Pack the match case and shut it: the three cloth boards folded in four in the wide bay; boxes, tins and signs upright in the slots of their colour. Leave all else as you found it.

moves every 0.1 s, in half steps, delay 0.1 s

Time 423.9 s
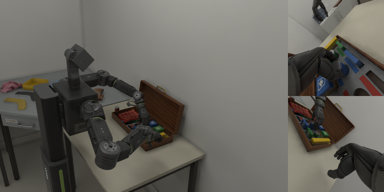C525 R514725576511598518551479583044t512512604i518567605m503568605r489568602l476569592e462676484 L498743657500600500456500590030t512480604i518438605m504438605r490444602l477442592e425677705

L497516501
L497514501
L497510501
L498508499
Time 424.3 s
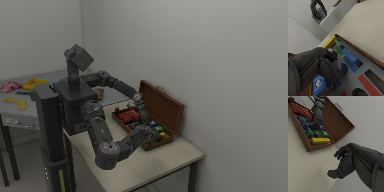C525 R514725576511598518551479583044t512512604i518567605m503568605r489568602l476569592e462676484 L498746657500600500456500590030t512480604i518438605m504438605r490444602l477442592e425678705

L498506499
hold
Lt502484496m500506498
hold
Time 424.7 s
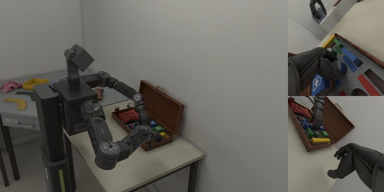C525 R514725576511598518551479583044t512512604i518567605m503568605r489568602l476569592e462676484 L499747657500600500456500590030t512480604i518439605m504438605r490444602l477442592e426679705

hold
Lt501492498i500505499m500503499
Lt499500500i500499500m501500500
L497502501t500501500m500499500r500499500l500499500
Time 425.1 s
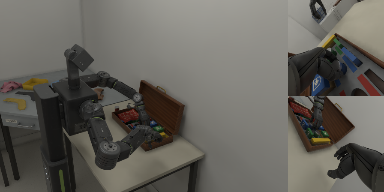C525 R514725576511598518551479583044t512512604i518567605m503568605r489568602l476569592e462676484 L499747657500600500456500590031t513482604i518438605m503438605r490444602l477442592e426679705

Lt500501500i500498500m500498500r500498500l500498500
Lt500501500i500498500m500497500r500497500l500497500
Lt500501500i500498500r500497500l500497500
Lt500503500i500497500m500497500r500496500l500496500
Li500498500m500499500
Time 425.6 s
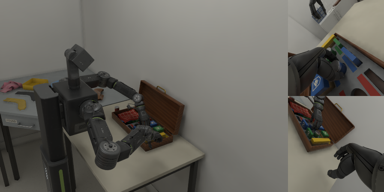C525 R514725576511598518551479583044t512512604i518567605m503568605r489568602l476569592e462676484 L499747657500600500456500590036t513483604i518436605m503435605r490441602l477439592e426679705

Lt500503500r500494500l500494500
Lt500502500
Lt500503500i500498500m500499500r500494500l500495500
Lt500503500
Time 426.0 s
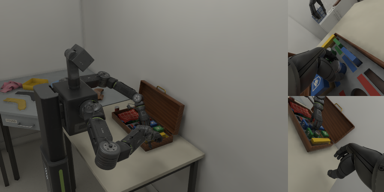C525 R514725576511598518551479583044t512512604i518567605m503568605r489568602l476569592e462676484 L499747657500600500456500590040t512486604i518434605m503434605r490435602l477432592e426679705

hold
Lm500499500
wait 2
L497486501
L497472501l500499500
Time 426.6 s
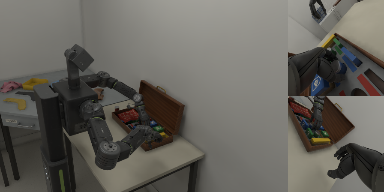C525 R514725576511598518551479583044t512512604i518567605m503568605r489568602l476569592e462676484 L499747657500600500456500590044t512489604i518432605m503432605r490432602l477431592e426679705

L497460501
L497458501
L496458502
L492460504500498500500t500501500i500499500m500499500r500499500e496474507
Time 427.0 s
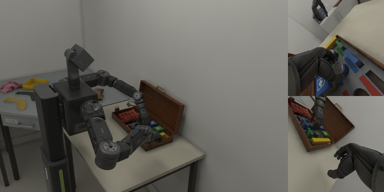C525 R514725576511598518551479583044t512512604i518567605m503568605r489568602l476569592e462676484 L499742657500600501456500590044t512489604i518432605m503432605r490432602l477430592e425676705

L477468528500488500500e470472523
L459478555500478500500m500499500l500499500e447472537
L443488575498470499500t500501500m500499500r500499500e426476547
L435490584497466501500t500501500i500499500m500499500r500499500
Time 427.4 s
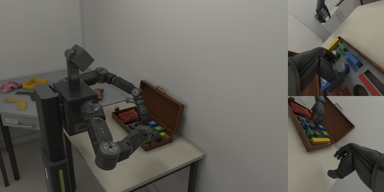C525 R514725576511598518551479583044t512512604i518567605m503568605r489568602l476569592e462676484 L496737660500600501451499587046t512490604i518431605m503432605r490431602l477429592e421672709

L434492586499466502500
L436492587499466502500t500501500m500499500r500499500l500499500
L437492585500466500500
L437492585500464500500t500502500i500499500m500499500r500499500e406484527
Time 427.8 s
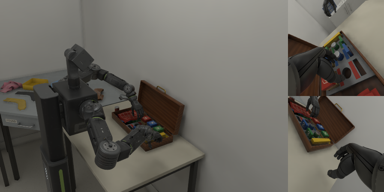C525 R514725576511598518551479583044t512512604i518567605m503568605r489568602l476569592e462676484 L486736674500600500435500576047t512490604i518431605m503431605r489430602l476428592e406669716

L435494584500464500500e410482520
L437494585500466500500m500499500r500499500
L436498587499466502500
L437502588500464500500
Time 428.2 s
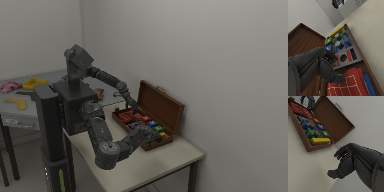C525 R514725576511598518551479583044t512512604i518567605m503568605r489568602l476569592e462677484 L474735690501600500420501559050t512492604i518430605m503430605r489429602l476428592e386666721

L436504590502464501500
L437506588502464501500i500499500l501499500
L436506590501464503500e424500495
L436508590500464500500e426500492
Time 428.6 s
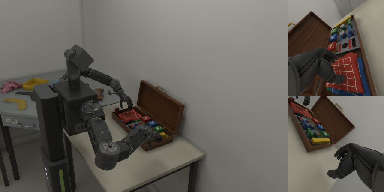C525 R514725576511598518551479583044t512512604i518567605m503568605r489568602l476569592e462677484 L465735703501600500410501544050t512492604i518430605m503429605r489429602l476427592e375667721

L436508590500464500500
L437508588500464500500m500499500r500499500
L437506588502464501500
L440508583502464501500t500501500i500499500
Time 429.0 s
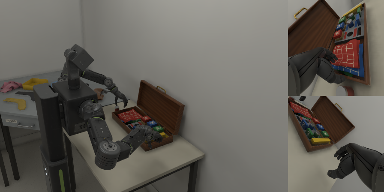C525 R514725576511598518551479583044t512512604i518567605m503568605r489568602l476569592e462676484 L455737718501600500403501524051t512492604i518429605m503429605r489429602l477426592e363667720

L456512560
L475516534500486500500m500499500r500499500l500499500
L491518511
L496520502
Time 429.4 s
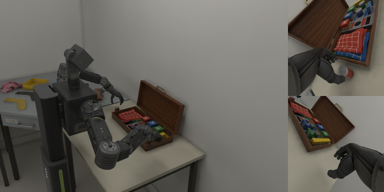C525 R514725576511598518551479583044t512512604i518567605m503568605r489568602l476569592e462676484 L447739729500600500400500509052t512493604i518428605m503428605r489428602l477426592e357669718

L498514499
hold
Ll500499500
hold
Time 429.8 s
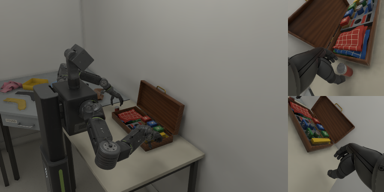C525 R514725576511598518551479583044t512512604i518567605m503568605r489568602l476569592e462676484 L447741729500600500400500508053t512493604i518428605m503428605r489427602l477425592e357669718

hold
hold
hold
L499500497
hold
hold
L499498497
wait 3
L498508499l499499500
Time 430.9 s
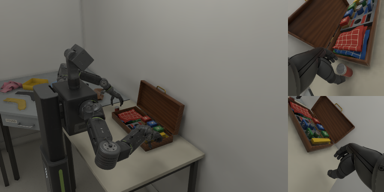C525 R514725576511598518551479583044t512512604i518567605m503568605r489568602l476569592e462676484 L447741729500600500400500508053t512493604i518428605m503428605r489427602l477425592e357669718

L500516500m500501500r500501500l500501500
L500524500
L500526500t500499500i500501500m500502500r500502500l500502500
L499522502t501494500i499502500m500501500
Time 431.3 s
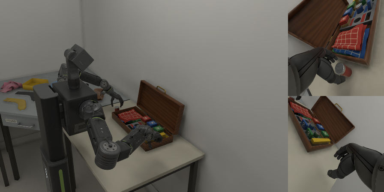C525 R514725576511598518551479583044t512512604i518567605m503568605r489568602l476569592e462676484 L448745729500600500400500508052t512493604i518428605m503429605r489428602l477426592e359670719

L497520501t501498500m500502500r500502500l500502500
L498518499t501496500i500502500
L498516499t500501500
L498512499
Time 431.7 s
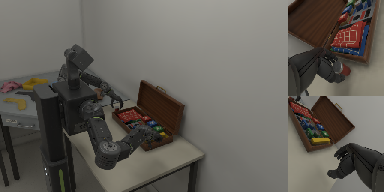C525 R514725576511598518551479583044t512512604i518567605m503568605r489568602l476569592e462676484 L448748729500600500400500508047t513489604i518430605m503430605r489430602l477428592e360671719

hold
hold
Lt500498500i500502500m500502500r500502500l500502500
Lt500495500m500501500
Lt500498500m500502500r500502500
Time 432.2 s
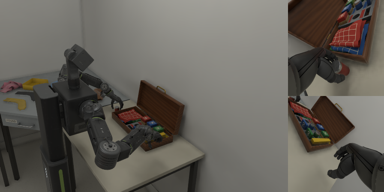C525 R514725576511598518551479583044t512512604i518567605m503568605r489568602l476569592e462676484 L447749729500600500400500508046t513490604i518432605m503431605r489431602l477430592e360671719

Lt500495500i500503500
Lt500499500m500502500r500503500l500502500
Lt500497500m500501500
Lt500493499i500504500m500503500r500504500l500504500
Lt500499500i500503500m500504500
Lt500495500i500504500m500502500
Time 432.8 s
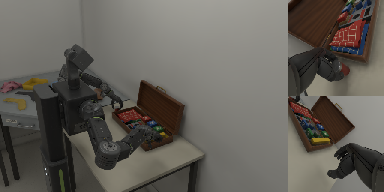C525 R514725576511598518551479583044t512512604i518567605m503568605r489568602l476569592e462676484 L448749729500600500400500508035t513483604i518436605m503434605r489435602l477434592e360671719

Lt500502500i500501500m500502500
Lm500502500r500502500l500502500
Lt500497499i500503499m500501500r500506500l500506500
Lt500490499i500506499m500502500r500502500l500502500
Lt501487498i500507499r500504500l500504500
Lt501491498i499506499
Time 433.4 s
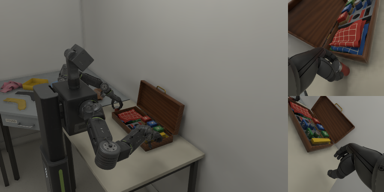C525 R514725576511598518551479583044t512512604i518567605m503568605r489568602l476569592e462676484 L448749729500600500400500508032t513482604i518438605m504438605r490440602l477439592e360671719

Lt501491498i499507499m500502499
Lt501490498i499508498m500503499
Lt501489498i500510498m500504499r500502500l500502500
Lt501488498
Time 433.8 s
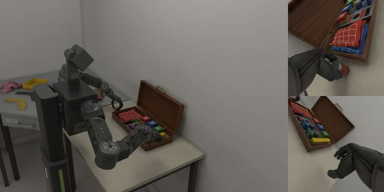C525 R514725576511598518551479583044t512512604i518567605m503568605r489568602l476569592e462676484 L448749729500600500400500508031t513481604i518438605m503438605r490442602l477441592e360671719

hold
Lt501487497
hold
Lt502486497
Li499510498m500504499
hold
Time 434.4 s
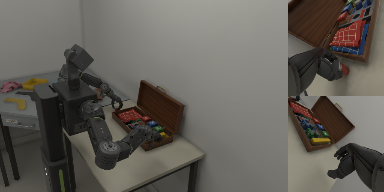C525 R514725576511598518551479583044t512512604i518567605m503568605r489568602l476569592e462676484 L448749729500600500400500508030t513481604i518438605m503438605r490444602l477442592e360671719

L498494499t502485496
L498488499
L498482499i500511498
L498480499t501485496
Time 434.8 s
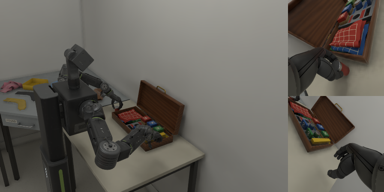C525 R514725576511598518551479583044t512512604i518567605m503568605r489568602l476569592e462676484 L448748729500600500400500508030t513480604i518438605m503438605r490444602l477442592e360671719

L498480499
L498478499
L499474497500502500500
L501464496500506500500
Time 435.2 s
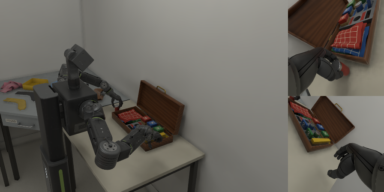C525 R514725576511598518551479583044t512512604i518567605m503568605r489568602l476569592e462676484 L447745729500600500400500508030t513480604i518438605m503438605r490444602l477442592e359671719

L502456494500510500500
L502452494500512500500e496486499
L502450494500512500500
L502450494500512500500
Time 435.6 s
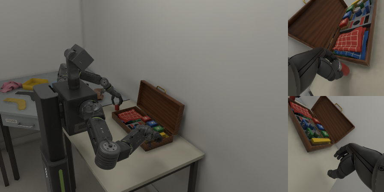C525 R514725576511598518551479583044t512512604i518567605m503568605r489568602l476569592e462676484 L448739729500600500401500513030t513480604i518438605m503438605r490444602l477442592e357669718

L512458479500516500500
L529470457500524500500
L546484434500534500500
Re501500498 L555492424500538500500e562490515
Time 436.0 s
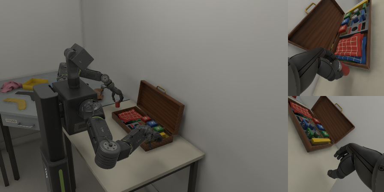C525 R514725576511598518551479583044t512512604i518567605m503568605r489568602l476569592e462675484 L450732726500600500402500521030t513480604i518438605m503438605r490444602l477442592e358668718

L558492419500540500500e571486513
L559492417500540500500
L559492417500540500500t502484496i499512498m501505499
L560494417500538500500
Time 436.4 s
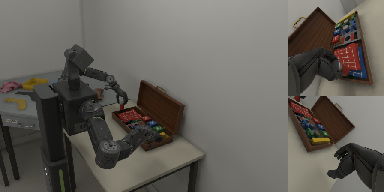C525 R514725576511598518551479583044t512512604i518567605m503568605r489568602l476569592e462675484 L459731713500600500409500542030t513480604i518438605m503438605r490444602l477442592e369666721

L558496416498538499500
L558498416498540499500i499512497
L558500416498540499500e585502494
L558502416498540499500e593502490
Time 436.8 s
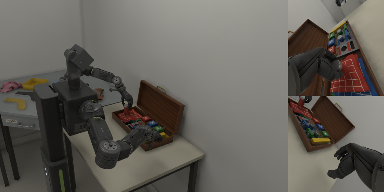C525 R514725576511598518551479583044t512512604i518567605m503568605r489568602l476569592e462675484 L471730698500600500423500564030t513480604i518438606m504438605r490444602l477442592e386666721

L558502416500540500500
L556502415500542500500
L556502415499542497500
L556502415499540497500
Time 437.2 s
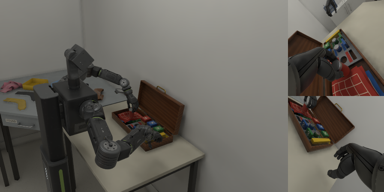C525 R514725576511598518551479583044t512512604i518567605m503568605r489568602l476569592e462675484 L479731686499600500438499578030t513480604i518439606m504438605r490444602l477442592e397666719

L546506430499532497500e579516471
L530514455500520500500e553512478
L510524481e530512487
Re500506500 L502528494
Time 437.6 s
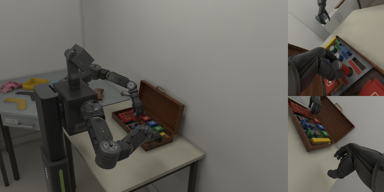C525 R514725576511598518551479583044t512512604i518567605m503568605r489568602l476569592e462675484 L488732674500600500454500589030t513480604i518439606m504438605r490444602l477442592e410669715

L497530501
L497530501
L497524501
hold
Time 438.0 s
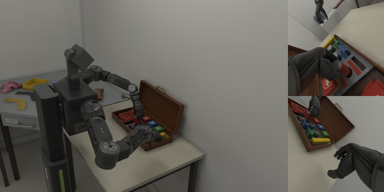C525 R514725576511598518551479583044t512512604i518567605m503568605r489568602l476569592e462676484 L488737673500600500455500590030t513480604i518439606m504438605r490444602l477442592e412672714

hold
hold
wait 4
L496498502
hold
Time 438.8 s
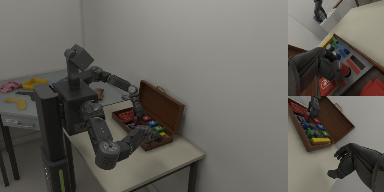C525 R514725576511598518551479583044t512512604i518567605m503568605r489568602l476569592e462676484 L488739673500600500455500589030t513480604i518439606m504438605r490444602l477442592e412673714

hold
hold
L498502499
L498504499
L498504499
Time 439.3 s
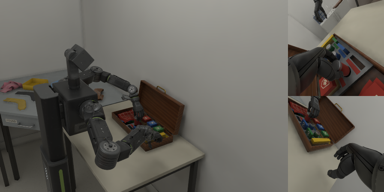C525 R514725576511598518551479583044t512512604i518567605m503568605r489568602l476569592e462676484 L488739673500600500455500589030t513480604i518439606m504438605r490444602l477442592e412673714

L497504501
L497504501
L497506501
L497508501
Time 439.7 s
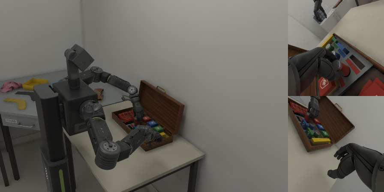C525 R514725576511598518551479583044t512512604i518567605m503568605r489568602l476569592e462676484 L488740673500600500455500589030t513480604i518439606m504438605r490444602l477442592e412673714

L497510501
L497510501
L497512501
L498514499
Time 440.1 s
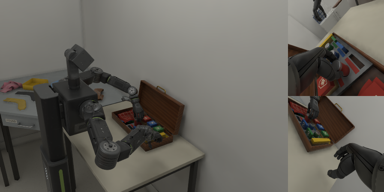C525 R514725576511598518551479583044t512512604i518567605m503568605r489568602l476569592e462676484 L488742674500600500455500589030t513480604i518439606m504438605r490444602l477442592e412674713

L498516499
L497516501
L497516501
L497514501
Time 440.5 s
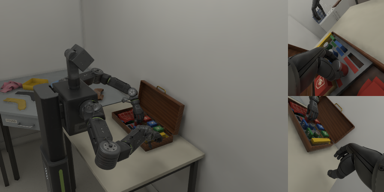C525 R514725576511598518551479583044t512512604i518567605m503568605r489568602l476569592e462676484 L488745673500600500455500589030t513480604i518439606m504438605r490444602l477442592e413676713

L497512501
L497508501e507500497
L497506501
hold
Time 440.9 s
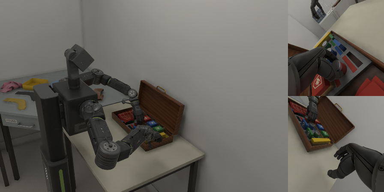C525 R514725576511598518551479583044t512512604i518567605m503568605r489568602l476569592e462676484 L488747674500600500455500589030t513480604i518439606m504438605r490444602l477442592e413677713

hold
Lt503484496
hold
hold
Lt501492498i499506499m500502499
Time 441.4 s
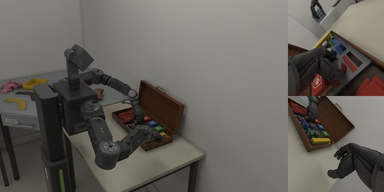C525 R514725576511598518551479583044t512512604i518567605m503568605r489568602l476569592e462676484 L488747674500600500455500589030t513481604i518439605m504438605r490444602l477442592e413677713

Lt499500500i500501500m500499500
Lt499501500i500499500r500499500l500499500
Lt500501500i500498500m500498500r500498500l500498500
Lt500501500i500498500m500498500r500497500l500497500
Lt500502500i500498500m500498500r500497500l500497500
Lm500499500
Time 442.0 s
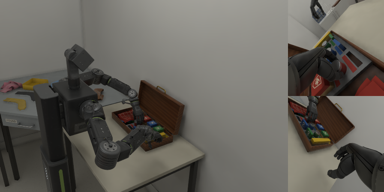C525 R514725576511598518551479583044t512512604i518567605m503568605r489568602l476569592e462676484 L488747674500600500455500589035t513483604i518436606m504436605r490442602l477440592e413677713

Lt500502500r500498500l500498500
Lt500503500i500499500m500499500r500493500l500493500
hold
hold
hold
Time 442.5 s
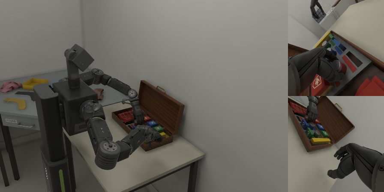C525 R514725576511598518551479583044t512512604i518567605m503568605r489568602l476569592e462676484 L488747674500600500455500589039t513486604i518435606m504435605r489436602l477434592e413677713

Lt500503500i500498500m500498500r500498500l500498500
Lr500498500
Lt500502500
hold
L498494499
L497482501
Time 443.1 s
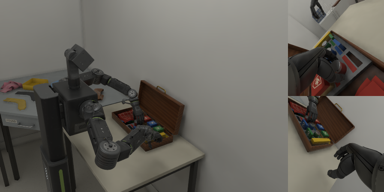C525 R514725576511598518551479583044t512512604i518567605m503568605r489568602l476569592e462676484 L488747674500600500455500589044t513489604i518433606m504433605r489432602l477431592e413677713

L497472501m500499500l500499500
L496464499
L497462501
L497462501
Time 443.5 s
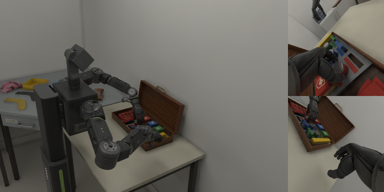C525 R514725576511598518551479583044t512512604i518567605m503568605r489568602l476569592e462676484 L488743674500600500455500589044t513489604i518433606m504432605r489432602l476430592e413675713

L496466499498494499500
L494470498497482498500
L492474497496472495500m500501500l500501500e475476512
L491476496495466497500e471470515
